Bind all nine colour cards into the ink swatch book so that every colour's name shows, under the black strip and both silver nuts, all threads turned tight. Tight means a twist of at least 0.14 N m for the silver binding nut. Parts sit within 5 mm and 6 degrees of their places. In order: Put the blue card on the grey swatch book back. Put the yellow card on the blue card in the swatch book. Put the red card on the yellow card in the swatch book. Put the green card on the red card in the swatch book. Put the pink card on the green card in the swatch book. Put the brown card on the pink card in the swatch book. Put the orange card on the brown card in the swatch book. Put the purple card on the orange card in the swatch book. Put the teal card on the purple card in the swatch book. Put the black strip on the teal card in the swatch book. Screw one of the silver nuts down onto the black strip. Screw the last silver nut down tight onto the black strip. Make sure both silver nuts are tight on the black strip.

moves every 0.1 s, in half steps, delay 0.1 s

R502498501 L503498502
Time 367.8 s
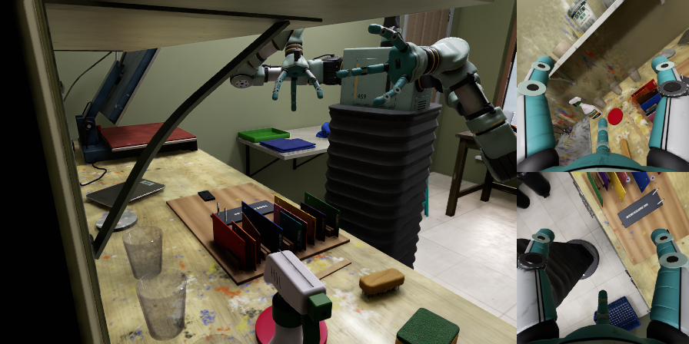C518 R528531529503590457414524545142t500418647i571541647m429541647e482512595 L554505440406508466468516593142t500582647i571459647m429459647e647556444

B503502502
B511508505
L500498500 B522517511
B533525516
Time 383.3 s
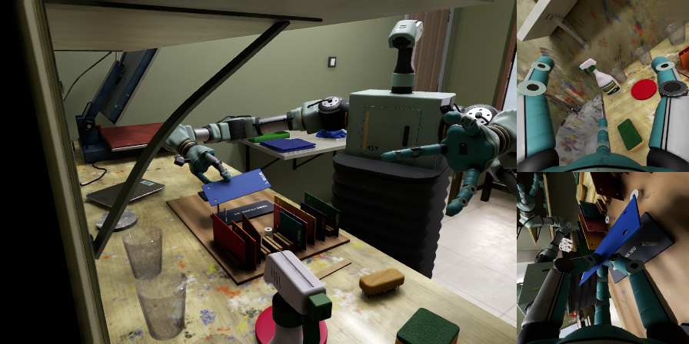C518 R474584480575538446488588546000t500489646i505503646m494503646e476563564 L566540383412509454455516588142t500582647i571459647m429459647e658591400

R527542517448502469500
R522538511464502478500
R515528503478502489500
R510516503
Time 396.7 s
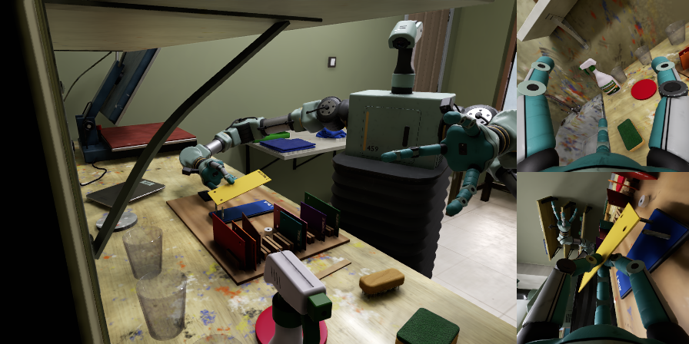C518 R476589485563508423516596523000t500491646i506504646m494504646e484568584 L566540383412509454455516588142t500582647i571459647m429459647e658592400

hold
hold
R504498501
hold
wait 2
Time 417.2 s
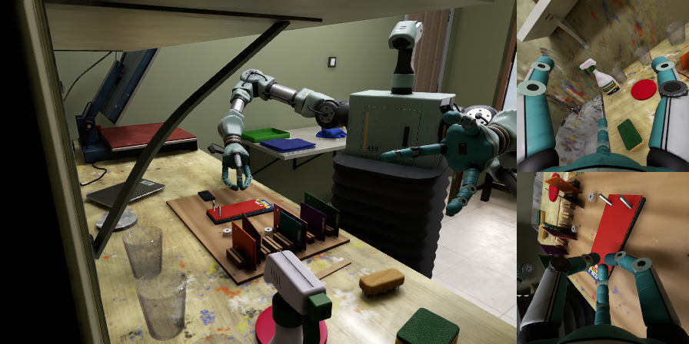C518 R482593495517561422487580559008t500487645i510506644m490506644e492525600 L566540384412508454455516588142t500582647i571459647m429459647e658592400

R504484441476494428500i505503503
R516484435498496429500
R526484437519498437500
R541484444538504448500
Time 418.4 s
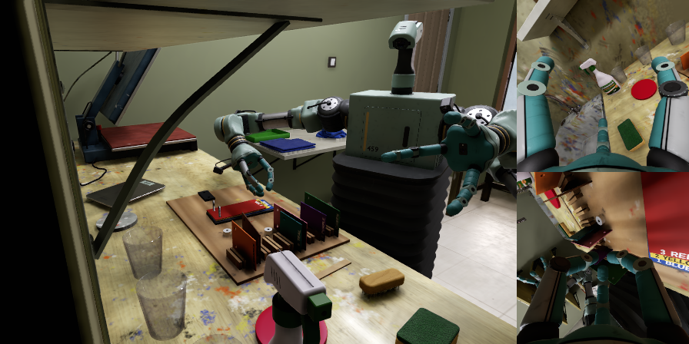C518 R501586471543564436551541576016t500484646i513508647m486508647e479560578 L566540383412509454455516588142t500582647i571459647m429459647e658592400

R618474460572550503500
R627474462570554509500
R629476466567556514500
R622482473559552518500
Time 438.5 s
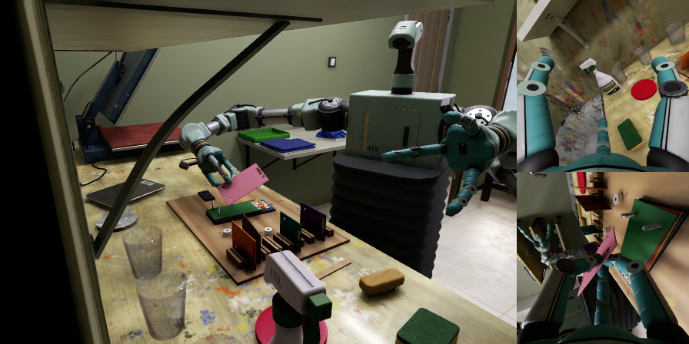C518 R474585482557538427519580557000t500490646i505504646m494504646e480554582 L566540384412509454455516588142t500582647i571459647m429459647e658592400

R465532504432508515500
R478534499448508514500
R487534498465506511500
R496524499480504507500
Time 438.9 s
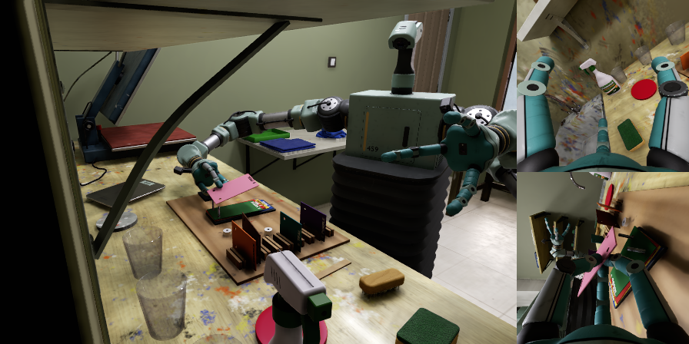C518 R468590482552513416514596524000t500490646i505504646m494504646e482560583 L566540383412509454455516588142t500582647i571459647m429459647e658592400

R500514500
hold
hold
hold
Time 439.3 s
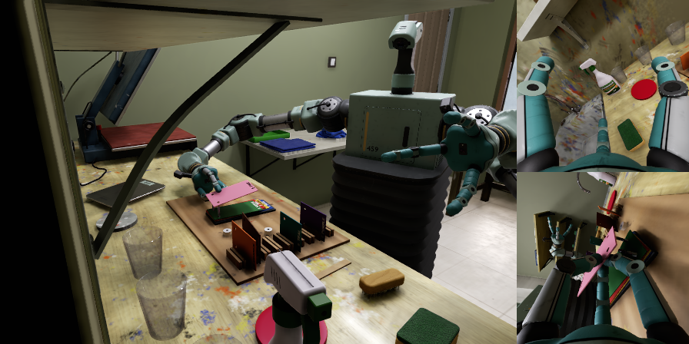C518 R467593482550509414512598518000t500490646i505504646m494504646e482563582 L566540383412509454455516588142t500582647i571459647m429459647e658592400

hold
hold
R504496498
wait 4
R502498497502500494500e495500489
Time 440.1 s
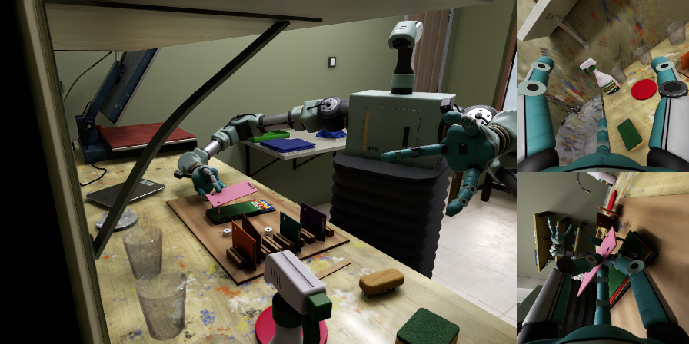C518 R467593482550509414512598518000t500490646i505504646m494504646e482564582 L566540383412509454455516588142t500582647i571459647m429459647e658592400

R502500494503500490500
R501502496503500490500
R502504497
hold
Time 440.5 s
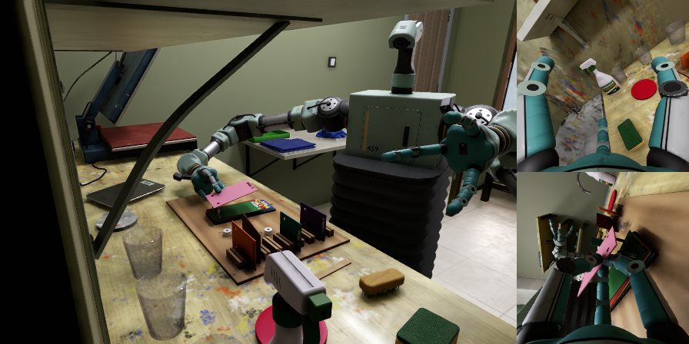C518 R467593481551508414517597519000t500490646i505504646m494504646e481564581 L566540383412509454455516588142t500582647i571459647m429459647e658592400

R503500500
hold
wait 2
R502500501
R500504503501500498500
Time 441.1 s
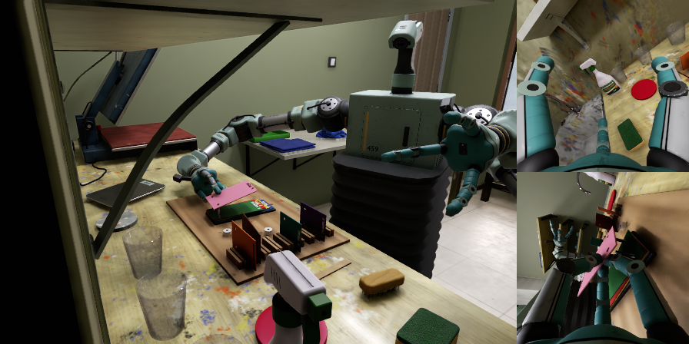C518 R467594481551508414517597519000t500490646i505504646m494504646e481564581 L566540383412509454455516588142t500582647i571459647m429459647e658592400

R502510504
R503516502
R503516502503500502500
R503514500505500504500
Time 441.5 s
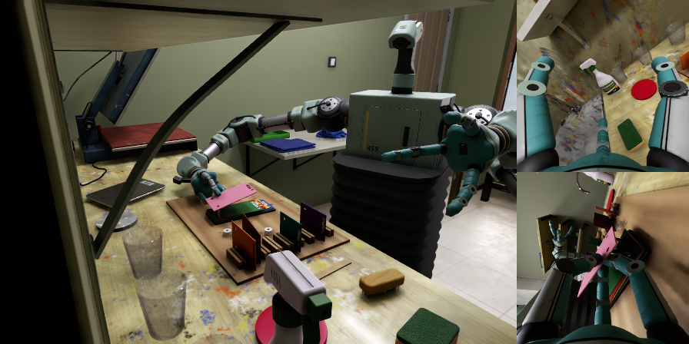C518 R467596481551508414518596520000t500490646i505504646m494504646e481565580 L566540383412509454455516588142t500582647i571459647m429459647e658592400

R503510500505500504500
hold
hold
R503498500502500501500
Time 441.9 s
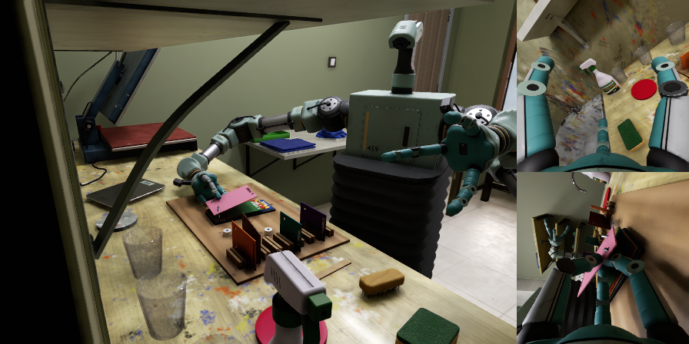C518 R467598481551511415517596522000t500490646i505504646m494504646e481565580 L566540383412509454455516588142t500582647i571459647m429459647e658592400

hold
hold
hold
R506494502505500504500t500506497i492495495m508495495
R508494503509500504500t500501500i499500500m501500500
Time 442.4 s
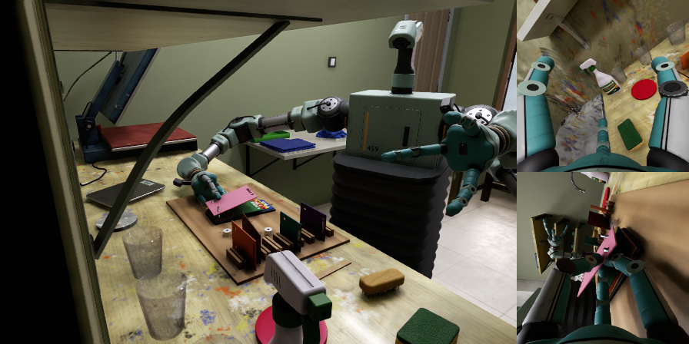C518 R467598481551512415516596523000t500490646i505504646m494504646e481565580 L566540383412509454455516588142t500582647i571459647m429459647e658592400

R510492503516500509500t500499500i501501500m499501500
R510492503520500510500t500497500i502501500m498501500
R512492501529500514500t500496499i503501499m497501499
R513494499537500520500t500492500i508504500m492504500
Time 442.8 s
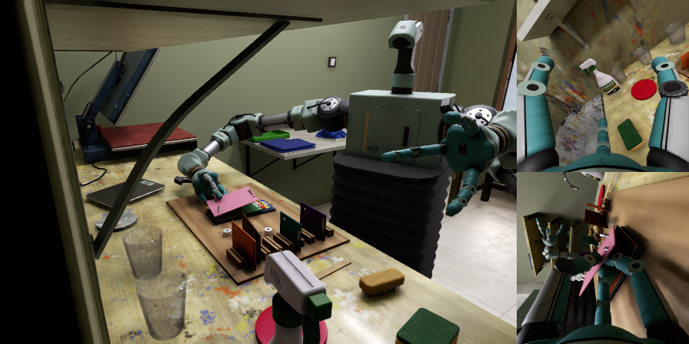C518 R468598481550519416513595529004t500488647i507505647m493506646e481562581 L566540383412509454455516588142t500582647i571459647m429459647e658592400

R511496498548500526500t500492500i509505500m489505500
R508496496557500530500t500495500
R505496496567500534500t500498500i505502500
R501494498570500537500
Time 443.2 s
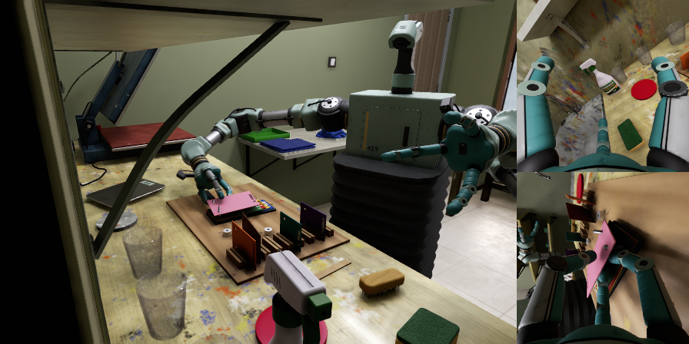C518 R469599481547544424502586551022t500480646i515509646m484510646e481557583 L566540384412509454455516588142t500582647i571459647m429459647e658592400

R498498506572500538500m500500501
R493502512569502538500
R490504517564502535500
R487500521556502531500i501502501
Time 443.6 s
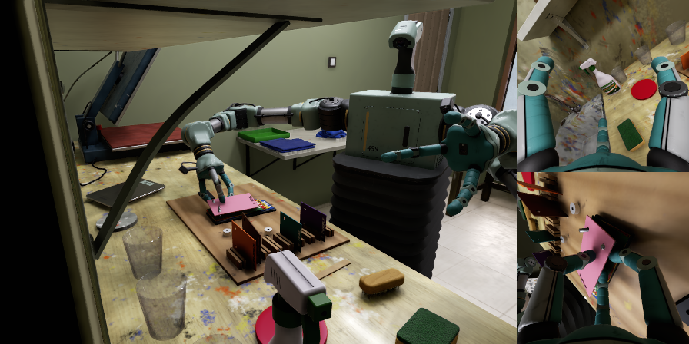C518 R469600482536577447487560579024t500479647i517509646m482511647e478552577 L566540383412509454455516588142t500582647i571459647m429459647e658592400

R490488517544502525500
R493478512531500518500
R497478508
hold
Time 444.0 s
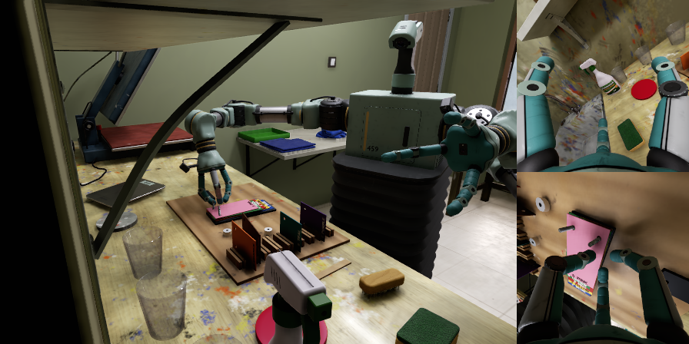C518 R467599485522593470481535592025t500479647i518511647m482511647e476548570 L566540383412509454455516588142t500582647i571459647m429459647e658592400

hold
hold
hold
R511478485498512493500t500501500i499499500m502498499
R519460467495524484500t500505498i494496497m507496497
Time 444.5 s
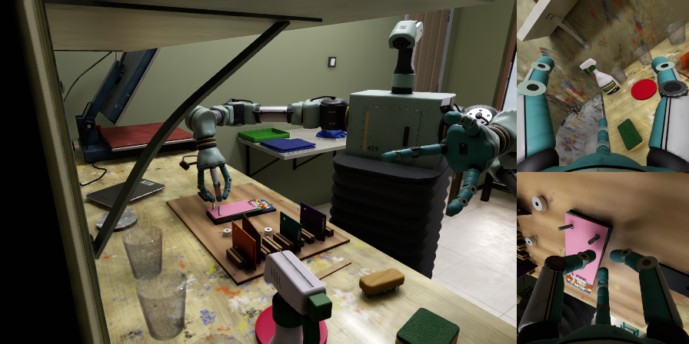C518 R466598486521594473480531593025t500479647i518511647m482511647e475547569 L566540383412509454455516588142t500582647i571459647m429459647e658592400

R533446438494544471500t500503500i497498500m503498500e490492463
R546446414497562460500t500502499i496498498m503498498
R556452390505576456500t500506497i492495496m508495496
R565456374513586455500t500501500i499499500m501499500
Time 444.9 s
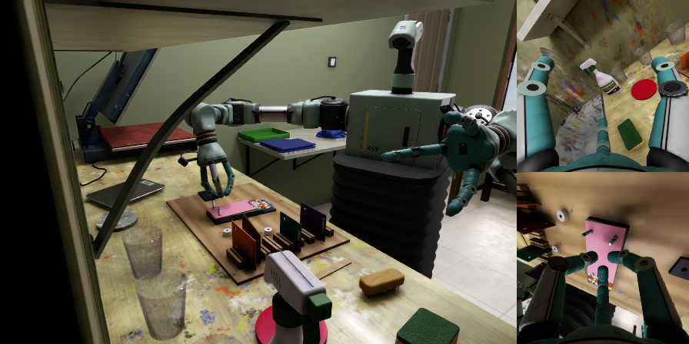C518 R470592478527590466502535594017t500483646i514508646m486508646e474547565 L566540384412509454455516588142t500582647i571459647m429459647e658592400

R569460365524592461500t500504499i495497498m505497498
R571462359532594466500t500506498i492495496m508495496
R571466356541596478500t500498501i502501501m499501501
R571470359545594489500t500501500i498499500m502499500
